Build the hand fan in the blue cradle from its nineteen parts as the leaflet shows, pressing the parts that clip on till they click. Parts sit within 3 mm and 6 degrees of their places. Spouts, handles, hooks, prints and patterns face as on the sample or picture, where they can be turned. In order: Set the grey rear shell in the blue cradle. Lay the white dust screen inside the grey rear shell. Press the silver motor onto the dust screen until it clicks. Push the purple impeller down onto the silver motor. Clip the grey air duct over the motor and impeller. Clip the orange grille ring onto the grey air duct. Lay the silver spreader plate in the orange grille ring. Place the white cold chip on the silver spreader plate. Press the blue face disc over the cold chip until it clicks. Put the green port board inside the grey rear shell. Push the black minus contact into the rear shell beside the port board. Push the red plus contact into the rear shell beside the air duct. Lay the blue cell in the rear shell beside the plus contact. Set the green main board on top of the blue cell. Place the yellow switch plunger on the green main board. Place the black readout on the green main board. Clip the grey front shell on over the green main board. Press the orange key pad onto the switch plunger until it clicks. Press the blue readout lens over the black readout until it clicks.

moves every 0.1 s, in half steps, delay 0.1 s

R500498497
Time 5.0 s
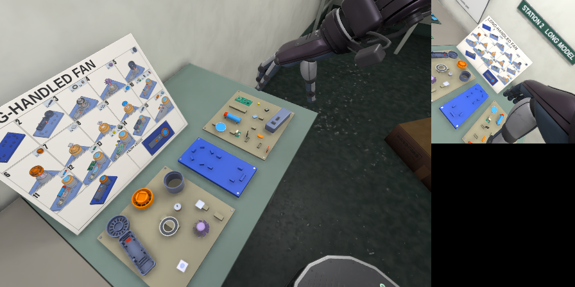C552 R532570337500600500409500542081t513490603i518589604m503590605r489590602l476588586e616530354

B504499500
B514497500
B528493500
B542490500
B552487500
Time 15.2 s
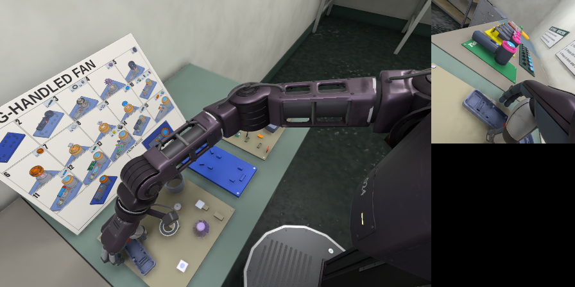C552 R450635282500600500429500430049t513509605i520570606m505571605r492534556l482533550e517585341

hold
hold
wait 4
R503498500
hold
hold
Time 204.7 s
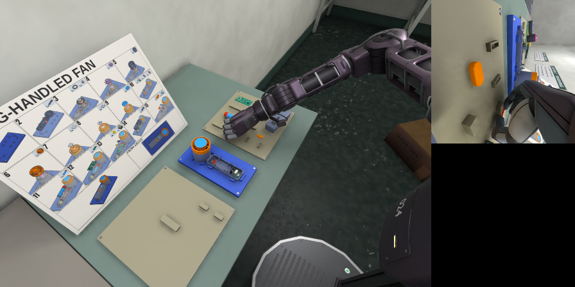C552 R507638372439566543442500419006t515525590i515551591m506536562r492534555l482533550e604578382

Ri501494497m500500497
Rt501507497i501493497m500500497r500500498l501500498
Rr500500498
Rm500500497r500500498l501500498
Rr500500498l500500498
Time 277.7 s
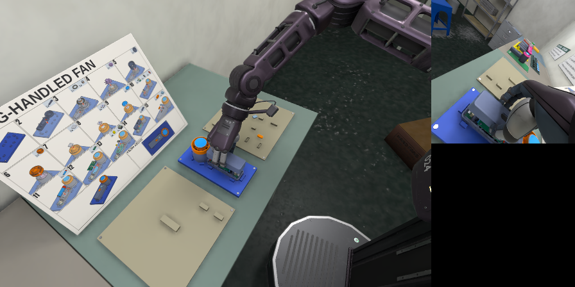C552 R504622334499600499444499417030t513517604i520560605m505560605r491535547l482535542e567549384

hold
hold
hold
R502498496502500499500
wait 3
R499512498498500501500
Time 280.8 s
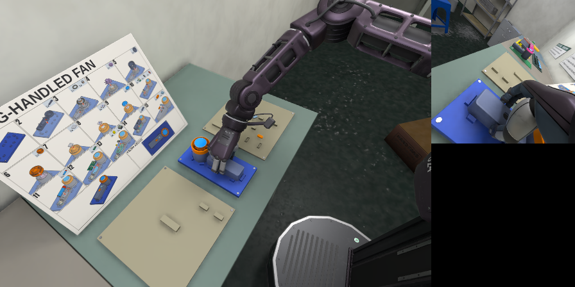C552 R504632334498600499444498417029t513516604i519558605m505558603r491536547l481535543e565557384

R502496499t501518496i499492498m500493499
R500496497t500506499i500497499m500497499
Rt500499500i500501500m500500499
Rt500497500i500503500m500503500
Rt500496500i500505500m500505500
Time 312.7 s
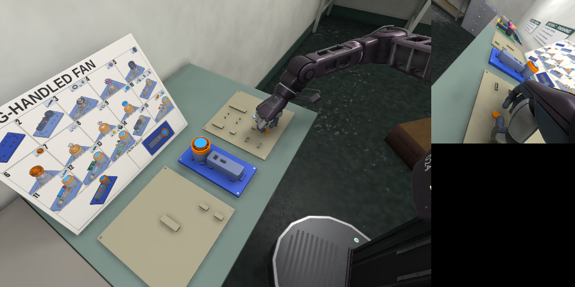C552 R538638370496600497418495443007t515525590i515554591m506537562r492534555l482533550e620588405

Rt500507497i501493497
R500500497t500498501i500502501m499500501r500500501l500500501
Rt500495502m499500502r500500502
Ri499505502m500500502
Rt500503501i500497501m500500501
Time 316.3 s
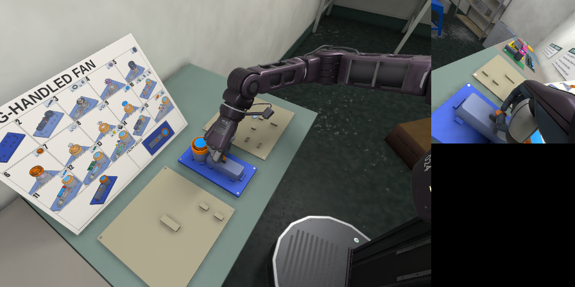C552 R501625336497600495441494420001t514529590i515548591m505538555r492534549l482534545e574591386

hold
R505508496500502500500
R506518495500506500500
R506520495
R504516495
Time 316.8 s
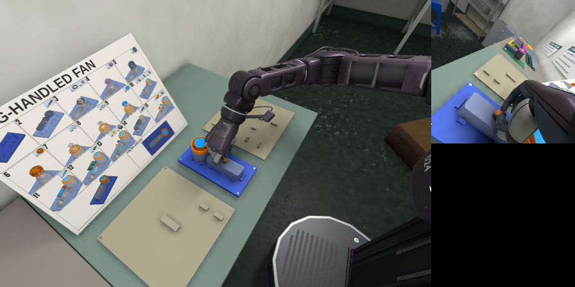C552 R502628336497600495439494421001t514529590i515548591m505538555r492534549l482534545e575592386

R500508497
R499506498
hold
R499504498
hold
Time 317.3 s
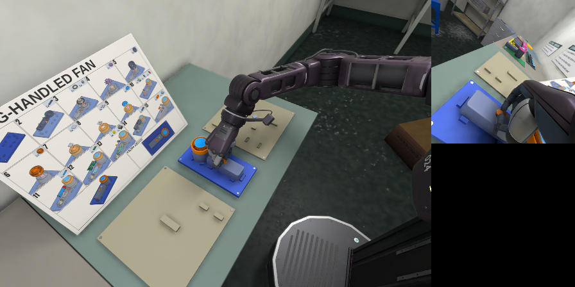C552 R502630336496600495439494421001t514529590i515548591m505538555r492534549l482534545e575593386

Rt502504499r500501499
hold
hold
R499500498
hold
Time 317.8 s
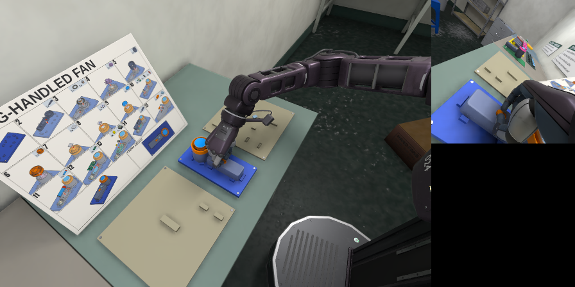C552 R502630336496600495439494421001t516529590i515547591m505538555r492535549l482534545e575593386

R500502500
hold
R499502498502502499500
hold
R500502497
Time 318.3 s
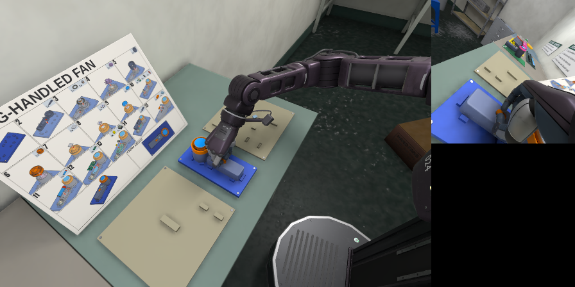C552 R502630336497600496438495422001t516529590i515547591m505538555r492535549l482534545e575593386

hold
hold
Rt500502499i500499499
Rt500500501i500499500
Rt500498500i500502500
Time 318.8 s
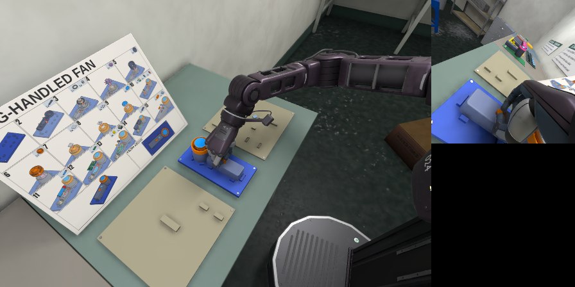C552 R502630336497600496438495422001t516529590i515548591m505538555r492535549l482534545e575593386

Rt500495500i499504500
Rt500496500
hold
Rt500498500i500501500
hold
R500494497
R499486498503500498500
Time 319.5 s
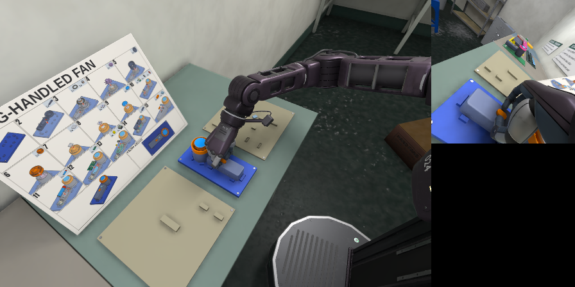C552 R502630336497600496438495422007t516524590i515552591m505538555r492535549l482534545e575593386

R500480500505500496500t499505500i500497500m500499507r500499507l500499506
R498478501506500495500
R498482501505500496500r500499505
R499490498503500498500i500499500
Rt500499500i500499500
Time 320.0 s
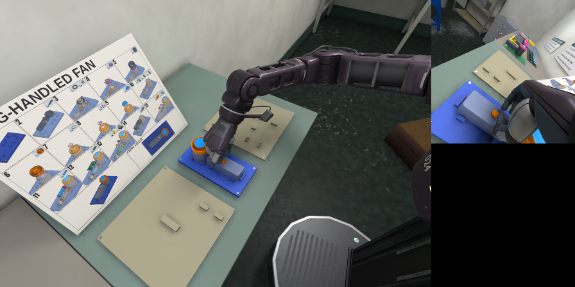C552 R501626337500600500438499422001t515529590i515549591m505536562r492534555l482533550e573590385

Rt500502498i501495498m500500499r500500499l501500498
Rt500504500i501496500m500500501r499500500l501500500
Ri500496501m500500501
Rt500503501i500497501r500500501l500500501
Rt500503501i500497500
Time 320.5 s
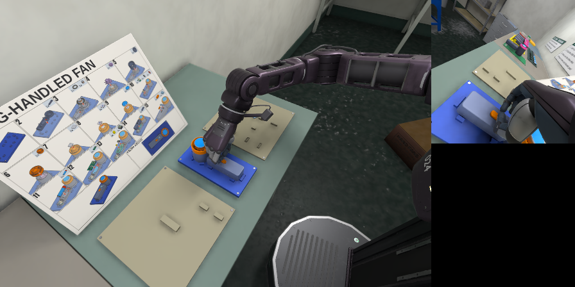C552 R501626337500600500438500422000t515532590i516545592m505536562r491534555l482533550e573590385

Rt499504500
Rt499500500i500499500
Rt500502498i501496498m500500499r500500499l500500499
Rm500500498r500500498l500500498
Rt501504498i501495497m500500497r500500497
R502500499t500502499i500497498m500500497l500500498
R500510497r500500498l500500498
R499518496t501502499m500500498r500501498
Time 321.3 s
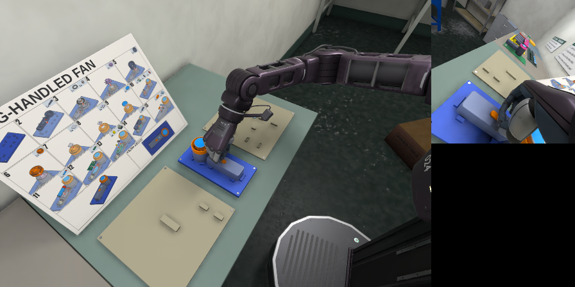C552 R501626337500600500438500422000t514534590i516543592m505536559r492534553l482533548e573590385

R499522496l500501499
R500520497
R503522500
R503526500t501504498i501497498
R502534503t501508497i501493497m500500499r500500499l501500499
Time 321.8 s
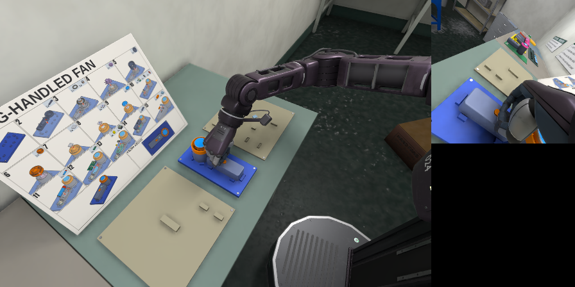C552 R501630336499600500438499422000t515533589i516542590m505536558r492535551l482534547e573592385

R502540503t502510496i502491496m500500498r500501498l501500498
R505540504m500500497
Rt501510497r500500498l500500498
R502540503m500501498r500500498
hold
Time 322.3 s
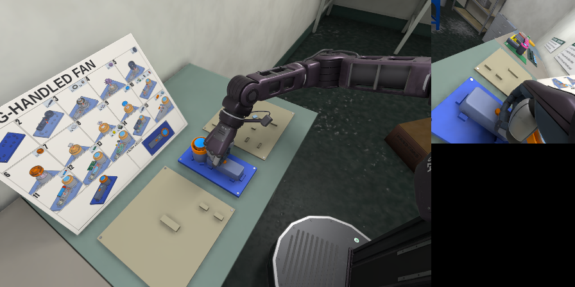C552 R501630336498600499438498422000t515534588i516543588m506537554r492535548l482534544e573593385

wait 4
Rm500500499r499501499l500501499
R502536503
R501524502
R502510499i501491498
R502496499t501506499i501495499m500500502r500500501l500500501
R500488497t500500501i499502501m500499506r500498505l501499504
R500488497t500496501i499506501m500500507r500499505l501497505
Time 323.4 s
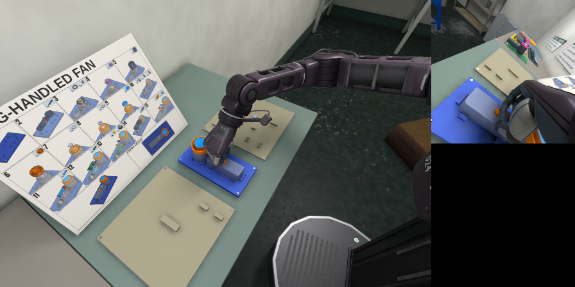C552 R501630337500600500438500422000t515534590i517542590m506537554r491536548l482535543e573592385

Ri499506501r500499504l501498505
Ri499504501m500500504
Rr500500502l500500502
hold
R503492500501502502500r500500502
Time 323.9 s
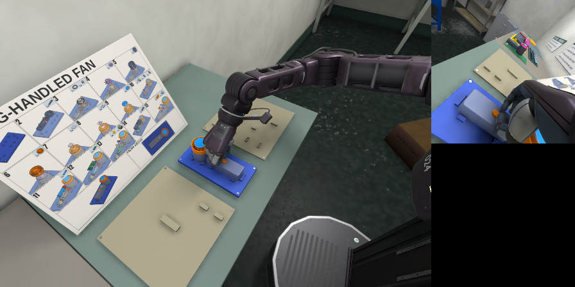C552 R501628336500600500438500422000t515530590i515549592m506537562r491534554l482532549e573591385

R505480504502506503500t500499500i500501500
R518474524505512506500t500492500i499508500
R533478552507518510500
R548488579507522512500
R556496593507520512500e591490560
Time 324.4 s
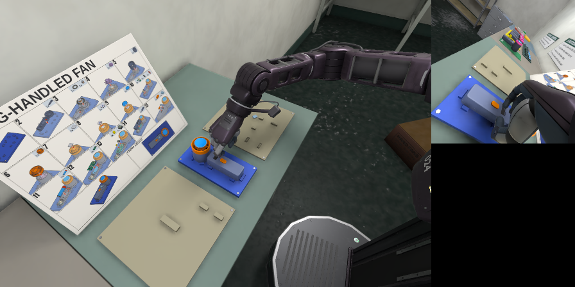C552 R506624346494600504429499429011t515523590i514556592m506537562r491534555l482532550e582590393

R559504598507520510500e597486555
R560506600510522510500
R562508601510524510500
R560508600510520510500
R559510598510520507500
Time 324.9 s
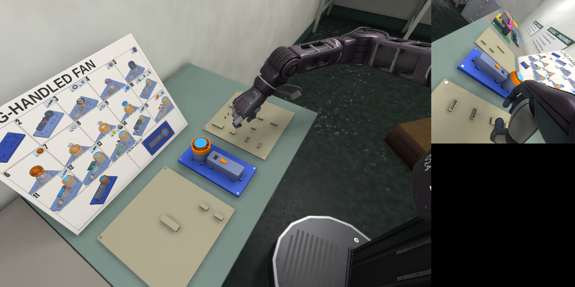C552 R521625371486598513418496443012t515522590i514557592m506537562r491534555l482532550e607586404

R557514595510520507500
R543516573510520507500
R526516543509516506500
R510512517505510504500
hold
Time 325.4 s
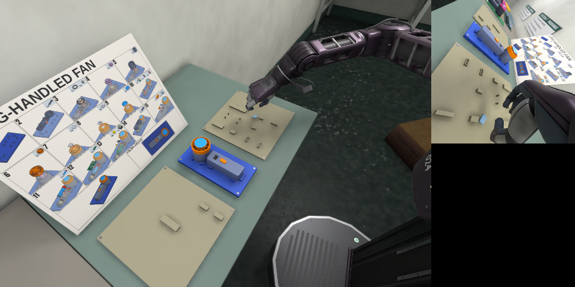C552 R530629387483596522411495455012t515522590i514557592m506537562r491534555l482532550e621584406

hold
R500500497
hold
R500504497
R499518498500502500500
R499534498
R499544498500502500500
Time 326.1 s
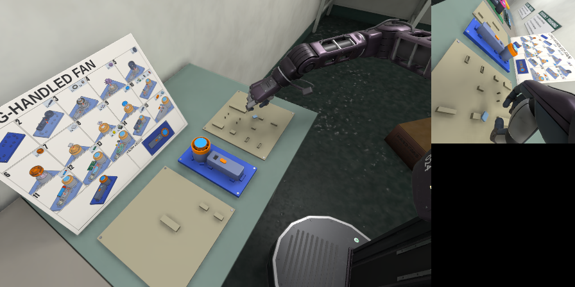C552 R530631387483596522411495456012t515522590i514557592m506537562r491534555l482532550e621585406

R499546498
R499534498
R500520497
hold
R500502497
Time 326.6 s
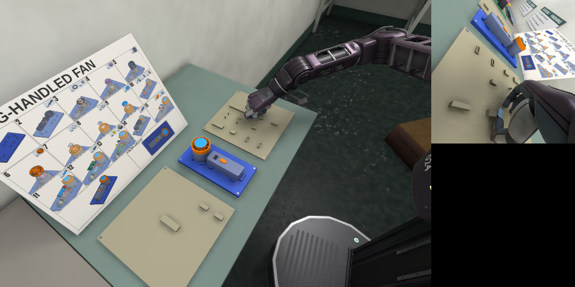C552 R530639387483596522410495456012t515522590i514557592m506537562r491534555l482532550e621588405

R499500498502502499500
hold
hold
Rt500501501i500499500
Rt500505500i501495500
hold
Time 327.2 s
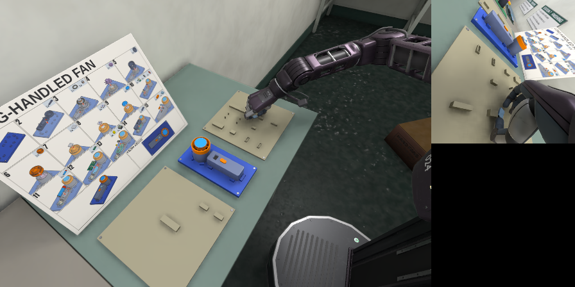C552 R530639387484596523410495457011t514523590i514556592m506537562r491534555l482532550e620588405

Ri500495500
Ri500495500
Rt500497500i500499500
Rt500499499i500498498
Rt501502499i501497498m500500497r500500498l501500498
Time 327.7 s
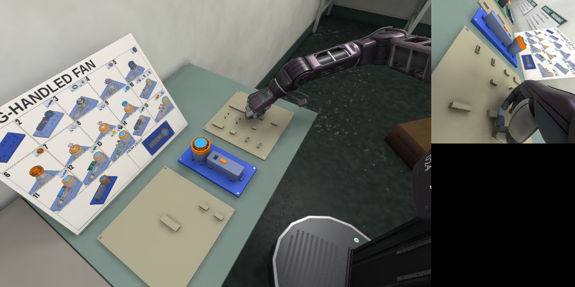C552 R530639387484596523410495457006t514525590i515551592m506537562r491534555l482532550e620588405

Rt500503499
Rt500503499i500496499r500500498
Rt500503499i500496499m500500497r500500498l501500498
Rr500500498
Rt501504499i501496498m500500497r500500498l500500498
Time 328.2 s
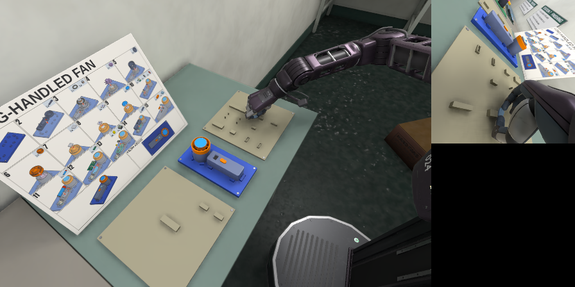C552 R530639387484596523410495457005t514526590i515550591m506537558r491534552l483532547e620588405

Rm500500497r500500498
Rr500500498l500501499
R502496499
R500492497
R499488498t500504499m500501500r500501499l500501499
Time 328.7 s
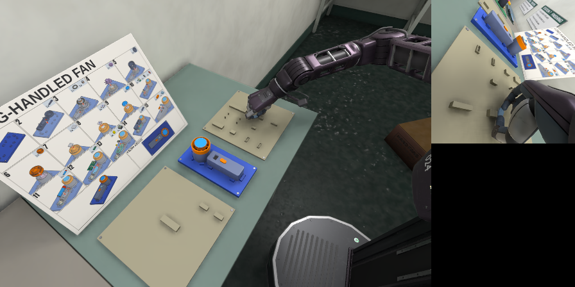C552 R530639388484596523410495457005t515526590i515550591m506537554r492534550l482533545e621588405

R496484498
R496482498
R498484497
R499490498
hold
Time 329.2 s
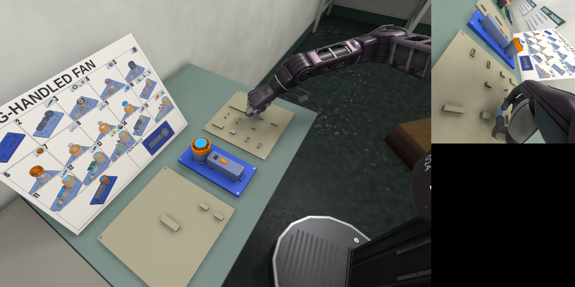C552 R529636387484596523410495457005t515526591i515549591m506538554r492535549l482534544e620587405

hold
R499498496
R497490492500496500500
R492482486500492500500
R479476468500488500500
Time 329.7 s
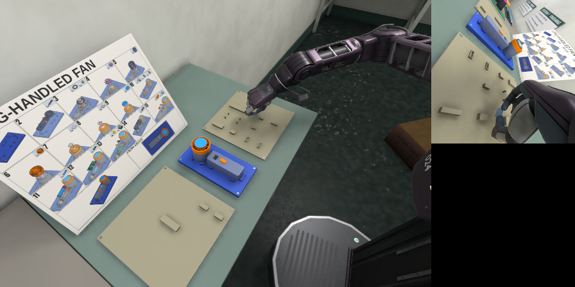C552 R528634386483596522411495455005t515526591i515549591m506538554r492535549l482534544e619586405

R466478450500486500500
R457480437500486500500
R454484434500488500500e440510489
R455484431500488500500
R455484431500486500500
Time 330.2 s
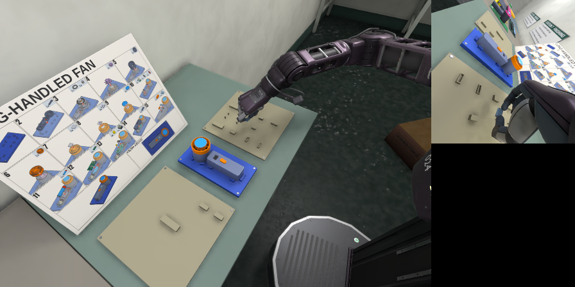C552 R519629373481596520416495445005t515526591i515549591m506538554r492535549l482534544e606589403

R454484434498484501500
R454484434500484503500
R454484434501484502500
R457486435500486500500
R456486433500488500500
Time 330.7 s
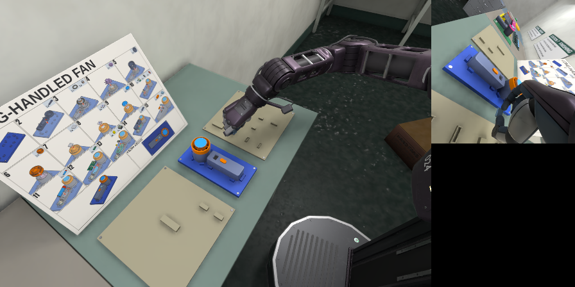C552 R507625357478596518424495435005t515526591i515549591m506538554r492535549l482534544e591591397

R456486433500488500500
R453488433501488502500
R457492437500486500500
R469502451500486500500
R482508469500486500500
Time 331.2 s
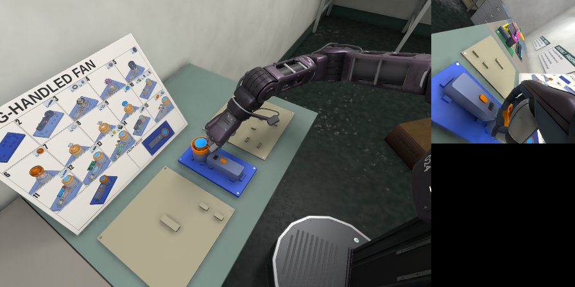C552 R497624342477596515432495427005t515526591i515549591m506538554r492535549l482534544e577591388

R492508486
R498504494t500505498i500496499r500501499
R500500497
hold
hold
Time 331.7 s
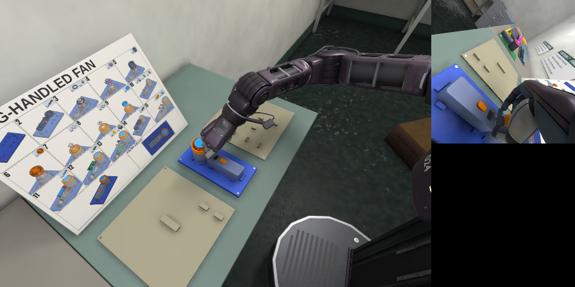C552 R496625340476596514435495424005t514526590i515550592m506538554r492536548l482534544e576592387

R500506497507500502500
R500512497512502506500
R502516496512502506500
R502516496
R500514497504500502500
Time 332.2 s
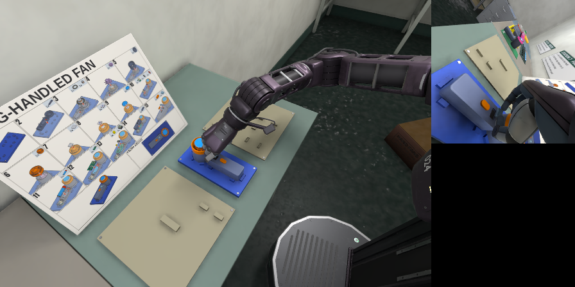C552 R496628340473594521434498425005t514526590i515550592m506538554r492536548l482534544e576593387

R500510497
R500506497i501495497
R500506497
hold
hold
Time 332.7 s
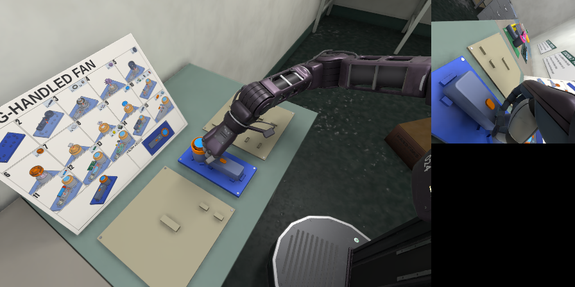C552 R495629340473594521434498425005t514526591i515549592m506538554r492536548l482534544e576594386

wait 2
Rt500502499i500498499
Rt501500500i500499500
Rt500498500i500502500
Rt500496500i500505500
Rt500496500
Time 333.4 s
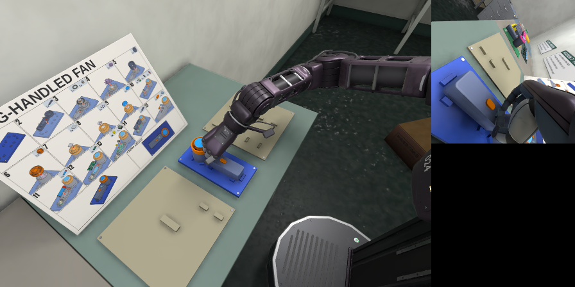C552 R495630340473594521434498425006t514525590i515550591m506538554r492536548l482534544e576594386

Rt500498500i499504500
R502498499t500501500
Rt500501500m500500501r500500501l500500501
R502494499t500501500m500499504
R502486499502500499500m500499506r500497503
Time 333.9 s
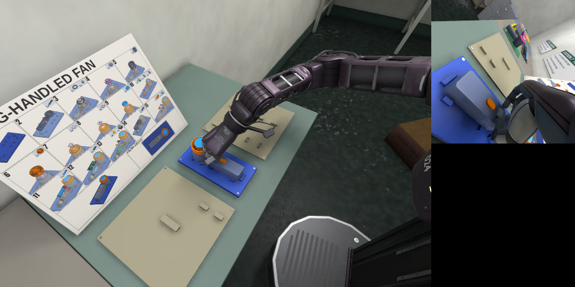C552 R496630340473594521434498425011t514523590i514555592m506537556r492536549l482534545e576594386

R502480499t501505500i501495500m500499507r500498507l500499505
R502480499502500499500e494480505
R500484500502500499500i501495500e496484505
Rt500502500r500500501
R502496499
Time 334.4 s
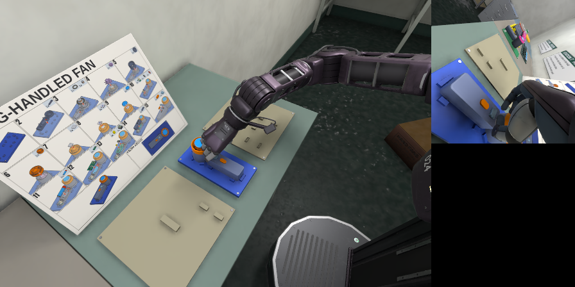C552 R496626341474594522434500425002t515528590i516549592m506536563r492534556l482533550e575591387

Rt500497500
Rt500501499i500496499m500500499r500500499l501500500
Rt500504500i500498500r500500499
Rt500504500r499500500
Rt500500499i500499500r500500501
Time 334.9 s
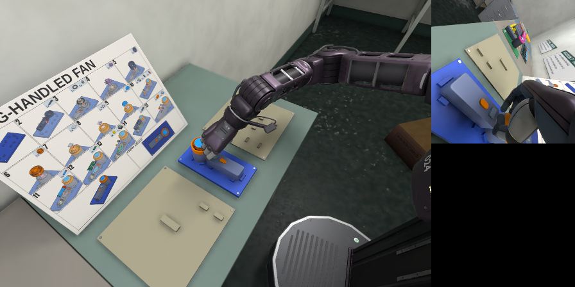C552 R496626341474594522434500425000t515530590i516547591m506536562r492534555l482533550e575591387

Rt501503498i501495498m500500499r500500499l500500499
Rt500502500i500500501m499500501r501500500l500499500
Rt500503499i500498499m499500500
Rt499500501i499503501m500500501r500500501l500500501
hold
hold
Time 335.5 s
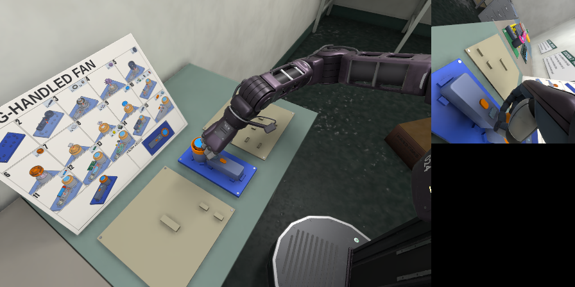C552 R496626341474594522434500425000t515532589i516546591m505536562r492534556l482533550e575591387

R500502497t500491501i499509500
R500506497
R502508496
R502506496
R502506496
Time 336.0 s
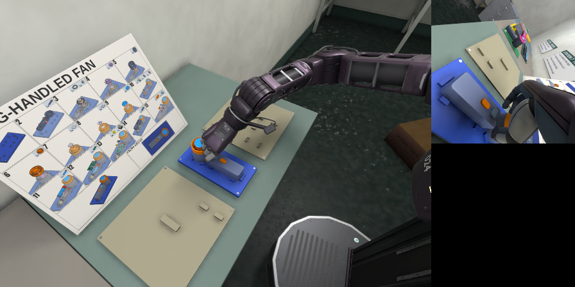C552 R496627340474594522434500425009t514524591i515555591m506536562r492534556l482533550e575591387

R502506496
hold
hold
hold
R502506499
